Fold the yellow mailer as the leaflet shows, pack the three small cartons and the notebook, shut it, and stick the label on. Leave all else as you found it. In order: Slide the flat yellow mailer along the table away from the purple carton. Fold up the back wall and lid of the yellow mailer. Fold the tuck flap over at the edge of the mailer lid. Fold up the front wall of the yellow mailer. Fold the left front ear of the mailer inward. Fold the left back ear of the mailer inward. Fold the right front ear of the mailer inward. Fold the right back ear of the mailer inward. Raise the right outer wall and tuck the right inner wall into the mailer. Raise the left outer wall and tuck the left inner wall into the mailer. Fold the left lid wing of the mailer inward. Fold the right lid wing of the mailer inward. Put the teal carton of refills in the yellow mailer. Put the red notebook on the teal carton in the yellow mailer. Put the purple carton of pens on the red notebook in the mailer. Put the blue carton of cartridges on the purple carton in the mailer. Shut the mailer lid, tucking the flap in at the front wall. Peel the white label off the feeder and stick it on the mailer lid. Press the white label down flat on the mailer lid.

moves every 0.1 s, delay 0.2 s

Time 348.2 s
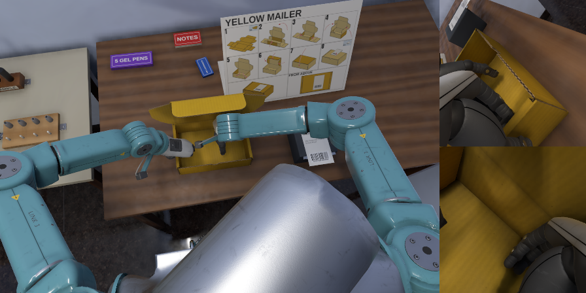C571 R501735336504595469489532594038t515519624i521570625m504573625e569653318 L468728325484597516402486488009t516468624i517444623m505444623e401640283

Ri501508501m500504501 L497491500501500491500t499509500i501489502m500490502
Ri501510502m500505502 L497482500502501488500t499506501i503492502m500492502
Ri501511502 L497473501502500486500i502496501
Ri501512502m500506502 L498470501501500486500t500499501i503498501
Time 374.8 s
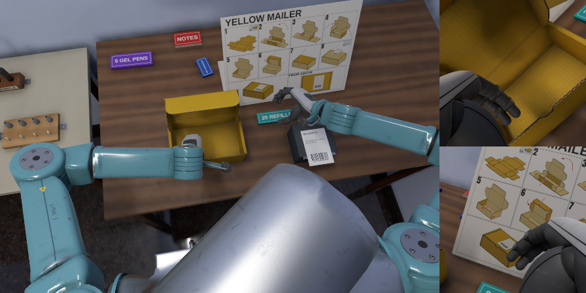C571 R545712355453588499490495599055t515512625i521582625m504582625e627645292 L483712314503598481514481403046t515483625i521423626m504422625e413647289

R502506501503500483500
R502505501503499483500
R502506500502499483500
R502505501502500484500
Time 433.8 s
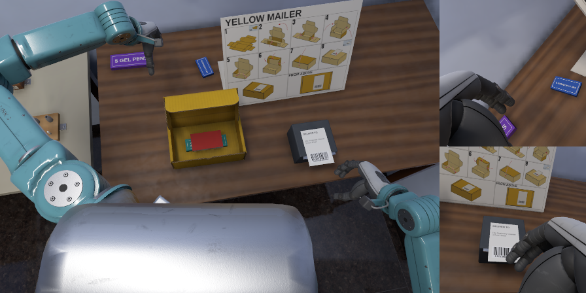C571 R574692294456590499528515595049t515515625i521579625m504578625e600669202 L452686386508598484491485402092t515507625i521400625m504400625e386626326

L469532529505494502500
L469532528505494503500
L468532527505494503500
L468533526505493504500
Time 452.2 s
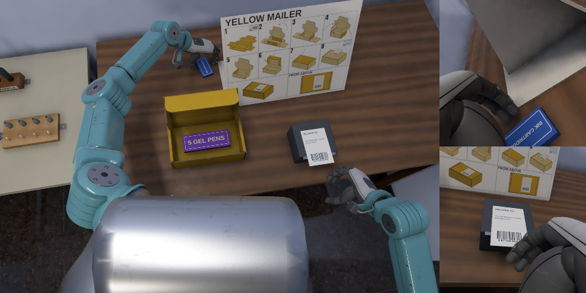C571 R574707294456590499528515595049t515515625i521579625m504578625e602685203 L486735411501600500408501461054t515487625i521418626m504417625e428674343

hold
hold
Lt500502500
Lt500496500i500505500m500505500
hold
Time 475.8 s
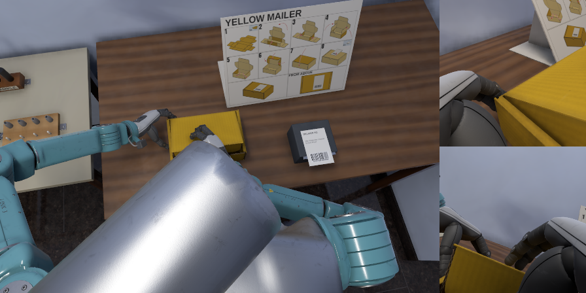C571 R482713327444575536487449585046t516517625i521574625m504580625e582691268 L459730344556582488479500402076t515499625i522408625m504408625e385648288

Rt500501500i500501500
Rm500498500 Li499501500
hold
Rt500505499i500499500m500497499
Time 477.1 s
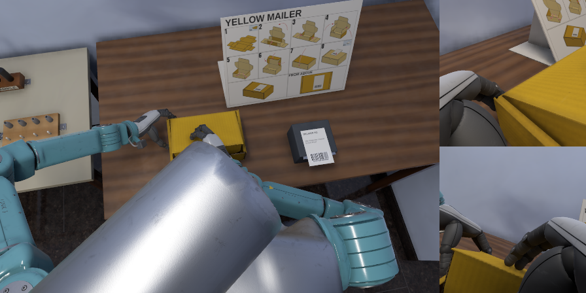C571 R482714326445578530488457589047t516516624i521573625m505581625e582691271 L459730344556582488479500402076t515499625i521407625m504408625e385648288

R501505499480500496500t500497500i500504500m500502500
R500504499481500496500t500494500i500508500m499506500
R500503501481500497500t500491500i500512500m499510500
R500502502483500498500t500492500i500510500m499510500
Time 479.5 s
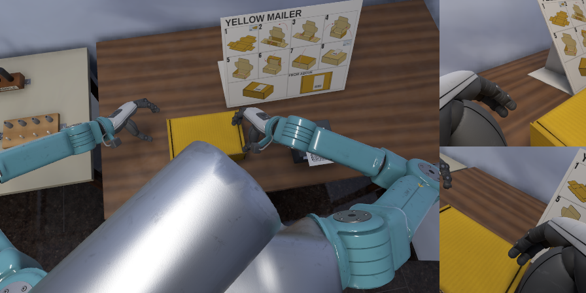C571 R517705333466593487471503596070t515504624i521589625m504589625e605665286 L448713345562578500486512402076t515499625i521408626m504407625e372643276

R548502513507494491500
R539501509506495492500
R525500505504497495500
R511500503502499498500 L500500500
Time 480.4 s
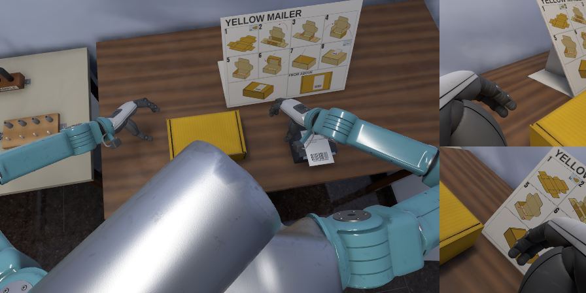C571 R543706340483598497461496592070t515504624i521589625m504589625e619643278 L448713345562578501486512402076t515499625i521408626m504407625e371644275

B484523464
B478534449
B475539441
B475539441
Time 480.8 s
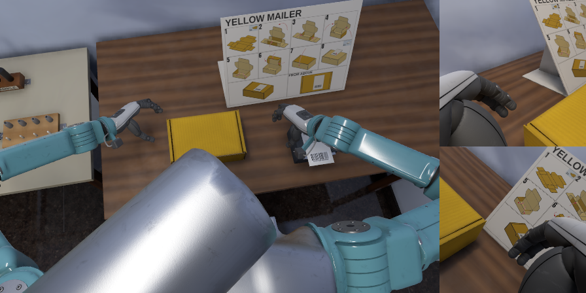C571 R545706334482598498466496594070t515504624i521589625m504589625e618643267 L451713344562578497480512403076t515499625i521408626m504407625e370644278

B478534448
B483525461
B491513480
R502501501
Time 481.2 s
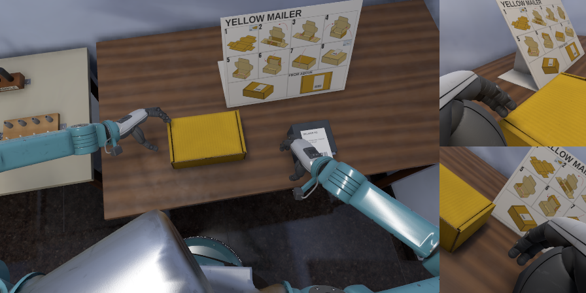C571 R547706310483598501483496598070t515504624i521589625m504589625e607643232 L456713336561578486464512407076t515499625i521408626m504407625e365644286

hold
hold
hold
hold
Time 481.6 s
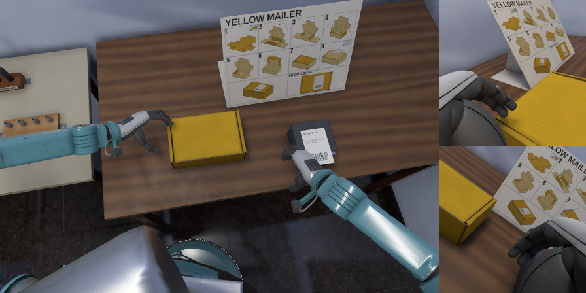C571 R547706305483598502486496599070t515504624i521589625m504589625e604642225 L457713335560578484461512409076t515499625i521408626m504407625e364644287

hold
R502500501i500499500m500499500
R511496506501497502500t500506500i500494500m500494500
R522491511503495505500t500512500i500488500m500488500
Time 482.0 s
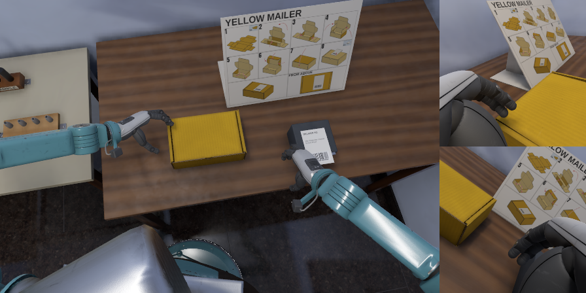C571 R547706305483598502486496599070t515504624i521589625m504589625e605642226 L457713335560578484461512409076t515499625i521408626m504407625e364644287

R531487514504494506500t500512500m500489500
R536484515505493506500t500503500i500498500m500499500
R539481512506494506500t500506500i500496500m500499500
R542478506506496505500t500502500i500498500m500498500
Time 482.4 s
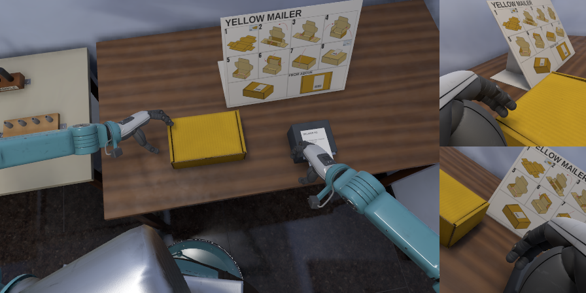C571 R555703309477597504481492598050t515514625i521579625m504579625e606637224 L457713335560578484461512409076t515499625i521408626m504407625e364644287

R542476497505498502500i500497500m500498500
R539475488505500499500i500499500m500499500
R532478480504502496500i500501500m500499500
R524483475503505494500i500501500
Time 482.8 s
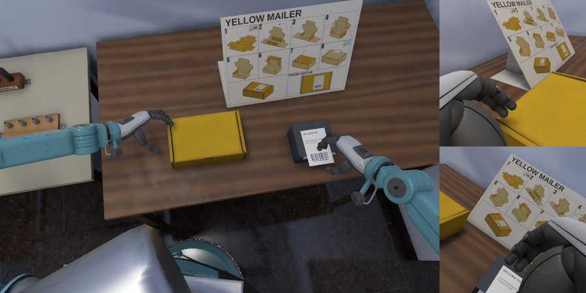C571 R572694311471595510476483595045t516517625i521576625m504578625e607626219 L457713335560578484461512409076t515499625i521408626m504407625e364644287

R516489475503506494500
R509495477503506493500
R504502482503505493500
R500507486503505493500
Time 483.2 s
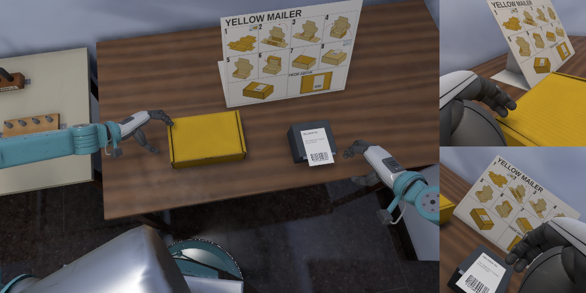C571 R583686301480597517481479596045t516517625i521577625m504577625e604608208 L456713335560578484461512409076t515499625i521408626m504407625e364644287

R496512492503504494500
R492516498504503495500
R489523506505502497500
R487530513507502498500
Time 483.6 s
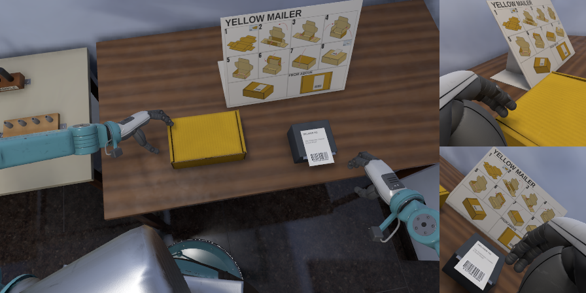C571 R584689296490597522485477596045t516517625i521577625m504577625e602602209 L457713335560578484461512409076t515499625i521408626m504407625e364644287

R487531517507501499500
R489527516506500499500
R492518512
R496508506502500500500
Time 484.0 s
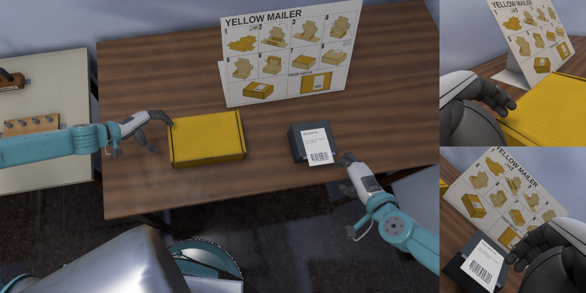C571 R579700301494595531486469594045t516517625i521577625m504577625e605610218 L457713335560578484461512409076t515499625i521408626m504407625e364644287

hold
hold
R501506499508500501500t500503500i500497500m500498500
R502513499518500502500t500505500i500495500m500495500
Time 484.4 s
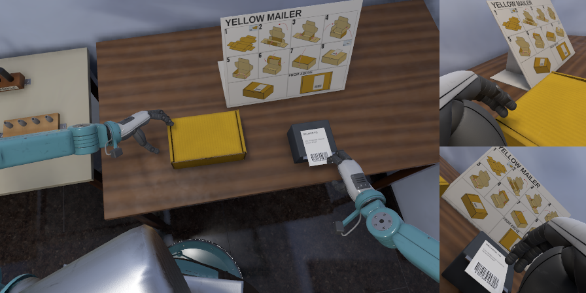C571 R577704305495594534486466593045t516517625i521577625m504577625e607618219 L457713335560578484461512409076t515499625i521408626m504407625e364644287

R501519500525500504500i500495500
R500522500529500505500t499505500i500495500m500495500
R499524500530499506500t499504500i500495500m500495500
R498524502529499505500t500504500i500495500m500495500
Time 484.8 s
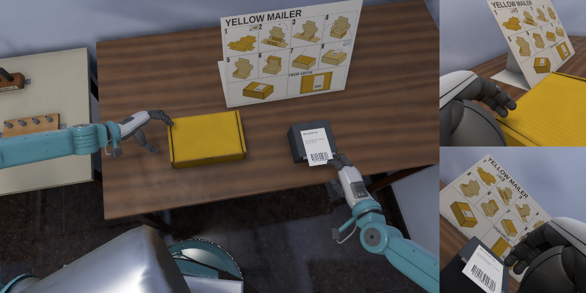C571 R578708305493584553488446583037t516521625i521572625m504573625e607628217 L457713335560578484461512409076t515499625i521408626m504408625e364644287

R497520511521500503500t500505500i500495500m500495500
R495515520511500502500t500505500i500495500m500495500
R496509525t500505500i500495500m500495500
R497507522501500500500t500505500i500495500m500495500
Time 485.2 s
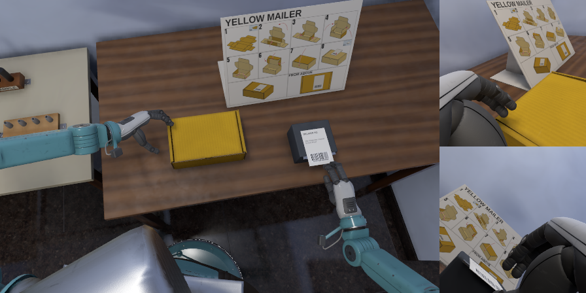C571 R577717308488558581491418557026t515526625i521566625m504567625e601653217 L457713334560578484461512409076t515499625i521408626m504407625e364644287

R498504514t500505500i500495500m500495500
Rt500505500i500495500m500495500
Rt500505500i500494500m500495500
Rt500505500i500494500m500495500
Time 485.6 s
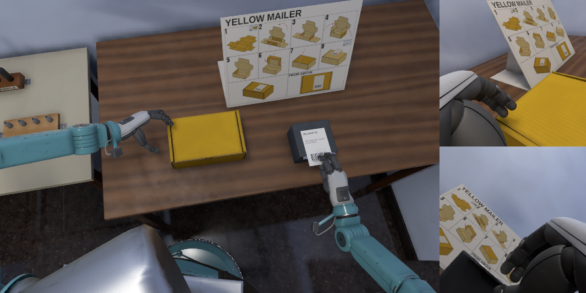C571 R575720317487554583492416554014t515532625i521560626m504560625e597661220 L457713335560578484461512409076t515499625i521408626m504407625e364644287

Rt500505500i500494500m500495500
Rt500505500m500495500
Rt500503499i500497499m500500499
Rt500508497i499494497m500499498
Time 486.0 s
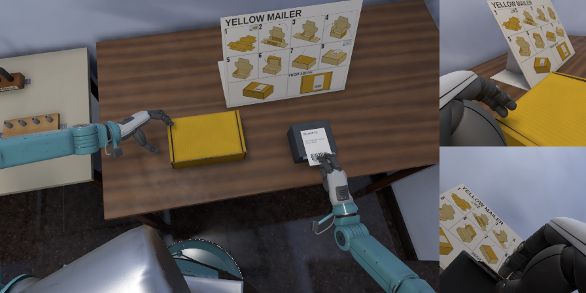C571 R575720317487554583492416554002t515537625i521554626m504554625e597661220 L457713335560578484461512409076t515499625i521408626m504407625e364644287

Rt501513495i499491496m500497498
Rt501513495i499490496m500496498
Rt501511496
R500496501 L501499492502500502500t500495500i500503500m500505500
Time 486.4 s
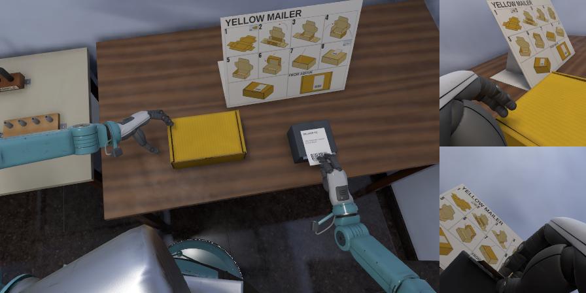C571 R575720317487554583492416554000t515540624i521553626m504554625e597661220 L456713335560578484461512409076t515499625i521408626m504407625e364644287

R500489502e506489502 L504498477506501504500t500490500i500509500m500511500
R500481503i499490496 L505494464510501507500t500489500i500510500m500512500
R500475503 L506489457512501510500t500490500i500510500m500512500
R500470503i499490496 L508482459512503513500t500490500i500510500m500512500
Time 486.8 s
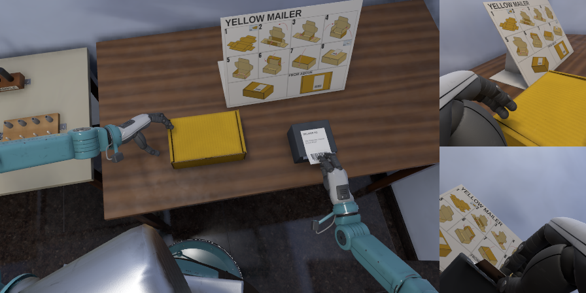C571 R575718318487554583492416554000t515541624i521552626m504553624e598660220 L457713330558580487460514409067t515494625i521411626m505413625e362646284

R500467503 L510477467510505514500t500491500i500511500m500505500
R500467502 L510473479508506514500t500492500i500506500m500505500e505482514
R500467501 L509470489505508514500t500497500i500505500e510474522
R498473499 L509469499503510514500t500500499m500501500e514467526
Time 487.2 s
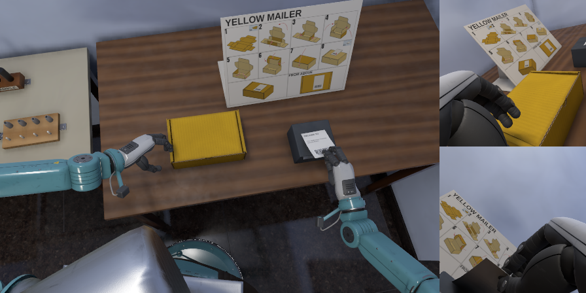C571 R575706319487555583492416554000t515541623i521552625m504553624e602651219 L459706315543590499453522414041t515482625i521425626m505427626e358650279

R496482498 L508471508502512514500t500496499i500505499m500503499
R490489500 L508474516501514513500t500498500i500501500m500501500
R482495502 L507479522501515512500i500499500
R470499505 L506486526502516511500
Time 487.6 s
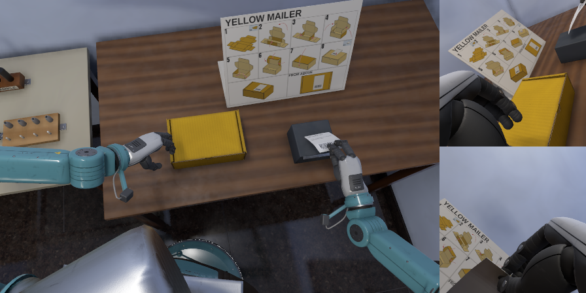C571 R574695318487555583492416554000t515541623i521552625m504553624e605641219 L462694313525597501439516423033t515478624i521430626m505429625e363637288

R457501508501501501500 L505493528502516509500
R449501510 L505499529503517508500
R446501510 L504505529504517507500e520485511
R445501510500500501500 L503512527506517506500e519493510
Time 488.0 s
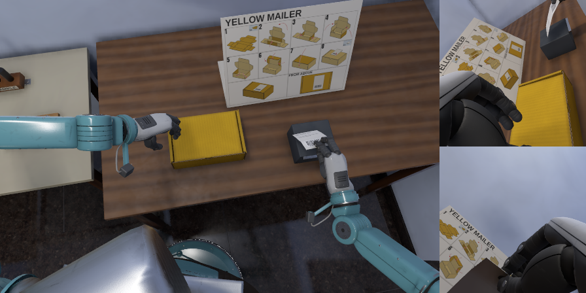C571 R563694321487554583493416554000t515541623i521552625m504553624e603647219 L464688323509600500421507439032t515477624i521430626m505430625e371624295

R445501509500501502500 L502519525507517505500
R445501510 L501524524508517505500
R446501510e471537520 L501528523508517504500
R446502510 L501530519508515504500
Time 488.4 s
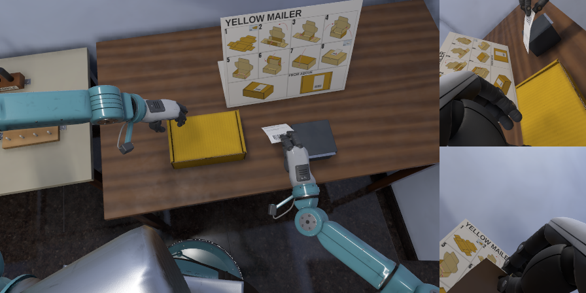C571 R537695326488553584496415553000t515541623i521552625m504553624e592669225 L466693336500600507407503463032t515477624i521429626m505430625e381622300

R446502510 L500528516508513503500
R445501510499500499500 L500520511507510502500
R446501509499499498500 L500510505
R451501508
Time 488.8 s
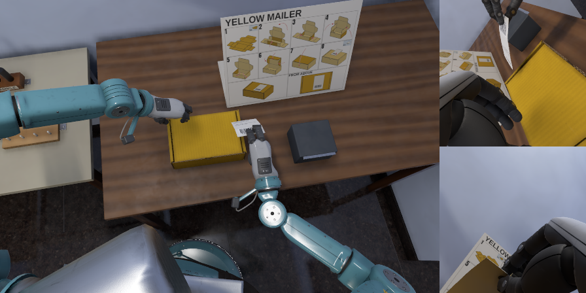C571 R517695330488553584496415553000t515541623i521552625m504553624e582680232 L466704344498599517402501481032t515477624i521429626m505430625e385628302

R461501507500499498500
R475501504
R489500502
hold
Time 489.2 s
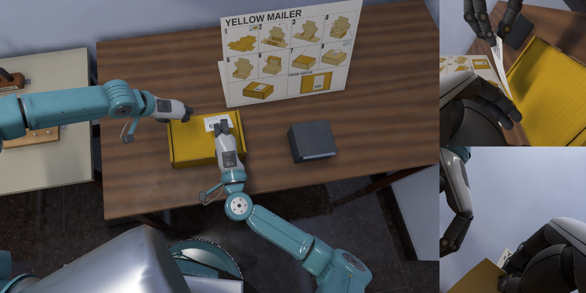C571 R497696334489554583493416554000t515541623i521552625m504553624e566689240 L466706345498598520401501486032t515477624i521429626m505430625e386630302

hold
hold
R500510502
R499520503
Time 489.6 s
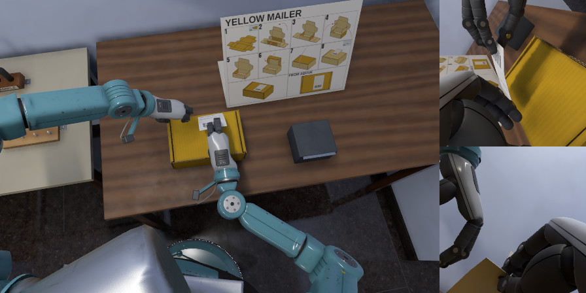C571 R494696334489554583492416554000t515541623i521552625m504553624e564690242 L466706345498598520401501486032t515477624i521429626m505430625e386630302

R500523499498500500500
R501521495497500500500
R502521491495500499500
R502522490492500498500 L502500501
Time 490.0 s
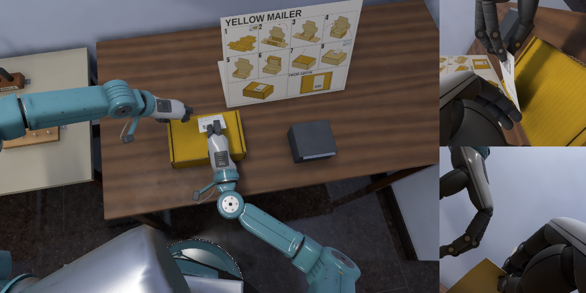C571 R494702335488555583492417555000t515541623i521552625m504553624e562691241 L466706345498598520401501486032t515477624i521429626m505430625e386630302

R502521491488500498500e505497499 L514502503
R501518493484500498500 L529505506
R501514496483500498500 L540506508499500500500e539507510
R500510498485500498500 L543507509e542509508
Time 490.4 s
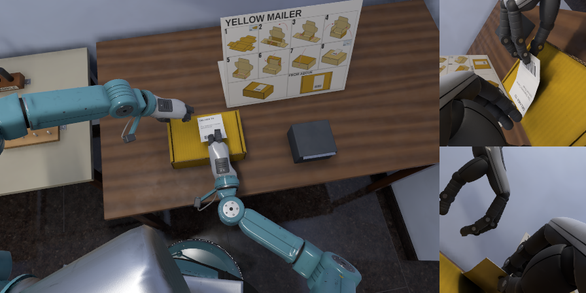C571 R495711331489564576491423564000t515541623i521552625m504553624e563691239 L468707346498598520401501486032t515477624i521429626m505430625e388630303

R500504499490500498500 L539509508e540511505
L532512506500500500500e534514502
L523517504e527516499
L515521503e520517497
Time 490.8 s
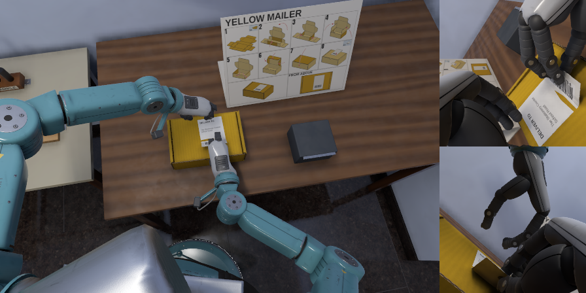C571 R495716329491578561489438578000t515541623i521552625m504553624e564689242 L485710349498598519401501486032t515477624i521429626m505430625e404634306

L507519501
L502516500
L500509500
L498507500
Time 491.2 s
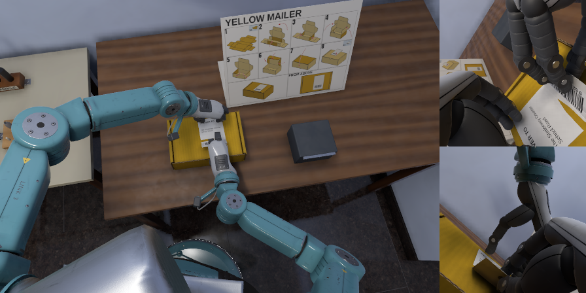C571 R495716329492579561489439578000t515541623i521552625m504553624e565689242 L492717350498598519401501486032t515477624i521429626m505430625e413641305

R499500500
Li501498500
Rt502509497i499490496m500496499
Rt501504499i500495498m500498499 Li501497501
Rt500501500i501500500m500500499
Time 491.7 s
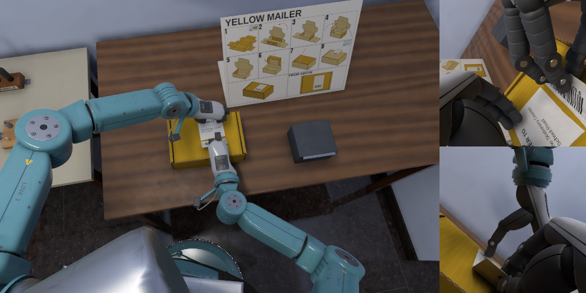C571 R495716329492579561489439578000t515541624i521552625m504553624e564689242 L493718350498598519401501485032t515477624i521431625m505430625e414642305

Rt500499500i500501500m500501500 Li500497501
Rt500499500i499502500m500502500 Li500496501
Rt501498500i499502500m500503501
Rt501497500i500503500m500504500 Lt500499500
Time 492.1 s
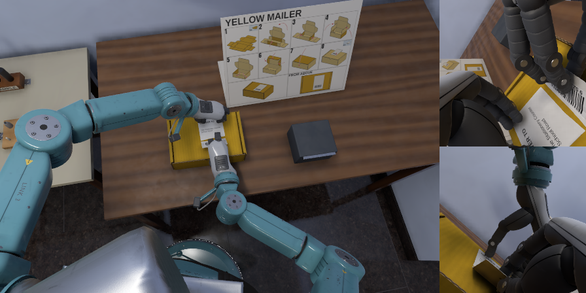C571 R495716329492579561489439578000t514540624i522553626m504554624e564689242 L493718350499598519401501485032t515477624i521431625m505430625e414642305

Rt501492500i500509500m500506500 Li501495501
Rt501491500i500508500m500506500
Rt502492500
Rt502494500
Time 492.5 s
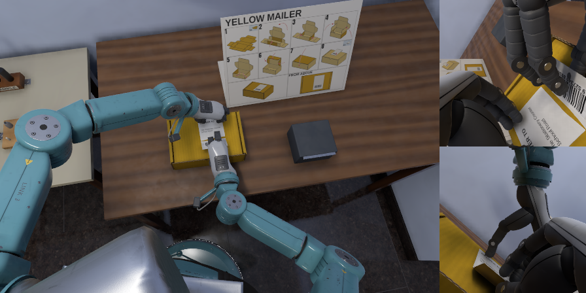C571 R495716329492579561489439578010t514534624i521559625m504559624e564689242 L493718350499598519401501485031t515477624i521431625m505430625e414642305

Li500495501
Li500494501
hold
Rt501499500
